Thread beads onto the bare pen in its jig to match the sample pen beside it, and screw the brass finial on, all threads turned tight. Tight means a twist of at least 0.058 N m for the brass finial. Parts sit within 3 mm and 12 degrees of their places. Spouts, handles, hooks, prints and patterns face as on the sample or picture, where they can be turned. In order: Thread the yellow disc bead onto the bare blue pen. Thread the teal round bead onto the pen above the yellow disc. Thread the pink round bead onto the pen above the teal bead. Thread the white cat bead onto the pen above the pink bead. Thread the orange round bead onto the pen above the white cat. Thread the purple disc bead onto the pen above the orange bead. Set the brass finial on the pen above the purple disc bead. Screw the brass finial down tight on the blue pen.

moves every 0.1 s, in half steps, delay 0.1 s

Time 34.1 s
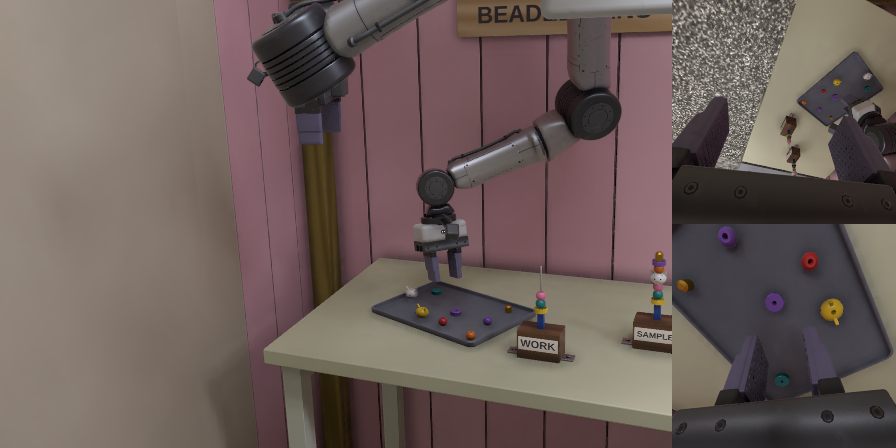C517 R543650644506599484406500466035e616569650 L489565592500600500528500596094e488524511

R446530571520460509500
R454532559517466509500
R468528544511474509500
R484520526507484504500
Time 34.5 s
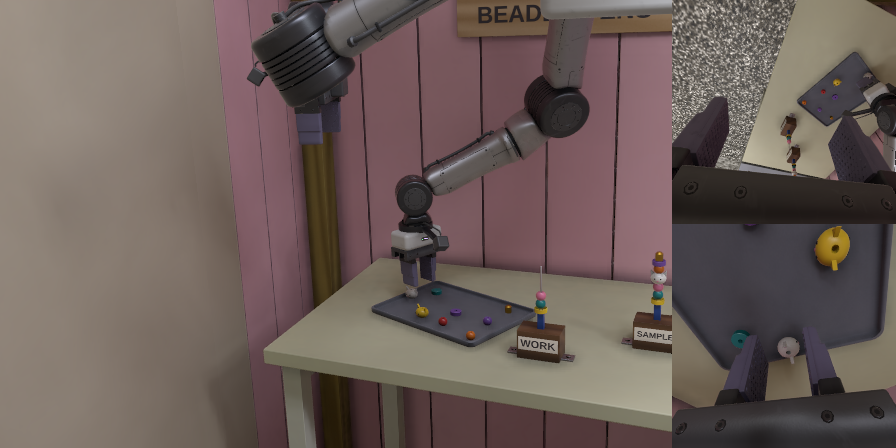C517 R532657659501600498420500440035e601568656 L489565592500600500528500596094e488524511

R494510511503494503500
hold
hold
hold
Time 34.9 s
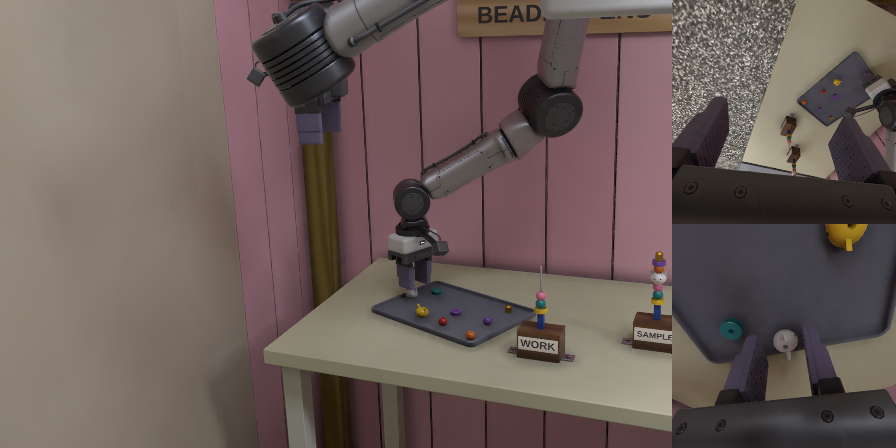C517 R531658660500600500422500438035e599568656 L489565592500600500528500596094e488524511

R501516499
R503532497
R502536496
R501528499
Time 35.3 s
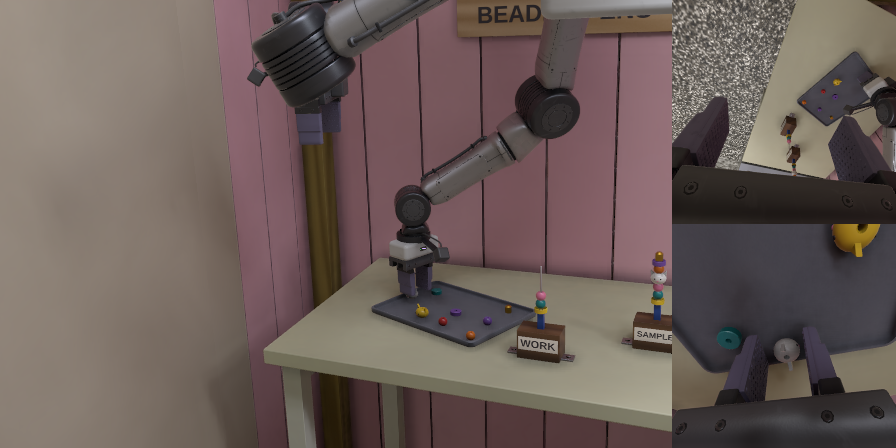C517 R531663660500600500422500438035e598568655 L489565592500600500528500596094e488524511

R501514501
R500504500
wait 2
R500500500501500499486
hold
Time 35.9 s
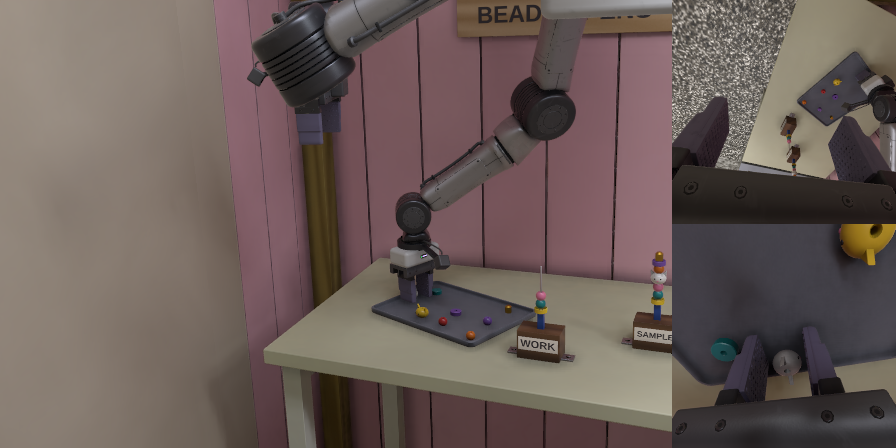C517 R531665660500600500422500438035e595569653 L489565592500600500528500596094e488524511

R500500500500500500500
hold
hold
hold
